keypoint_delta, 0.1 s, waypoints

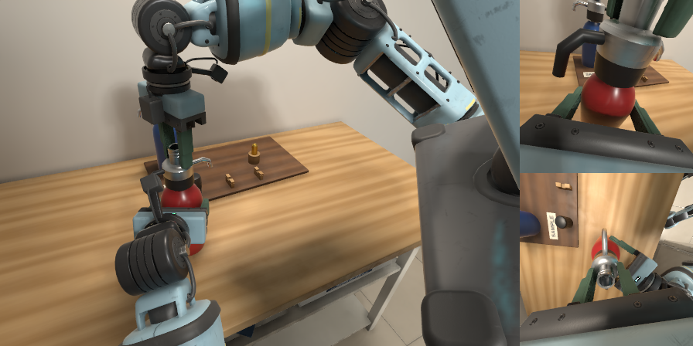R -127 278 435, 1 100 -1, 75 -1 -66, 37. L -129 393 434, -6 36 93, 100 0 6, 78. Base. Camera 504, 4 58 82, 100 -6 0

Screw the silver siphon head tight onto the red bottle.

R500499499496500496503501505 L500499499490500500510499502 B499500500
